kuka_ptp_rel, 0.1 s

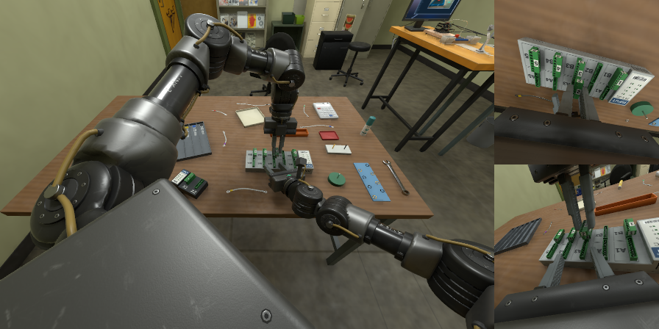R joints 68 -6 -106 84 6 -32 -96, 502 281 42, 44 84 -32, 86 -50 -11, 49. L joints 107 33 -123 80 -70 34 -4, 553 309 77, -21 -17 -96, 65 -76 0, 14. Torso joints 675. Camera 104 51 550, 49 45 -74, 68 -74 0

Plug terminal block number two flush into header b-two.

R: GRIP(49.8)
L: PTP_REL {A1 -0.68, A2 -2.69, A3 -1.14, A4 -4.49, A5 -0.13, A6 1.72, A7 -1.73}
L: GRIP(0.0)
